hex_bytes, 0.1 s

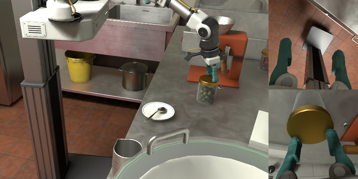R 319 494 1029, 25 97 4, -15 0 99, 44. L 71 309 1492, 14 99 1, 7 0 -100, 72. Camera 1533, 1 48 88, 100 -3 0

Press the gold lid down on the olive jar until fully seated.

7D480777F800800800639805802802800800800000
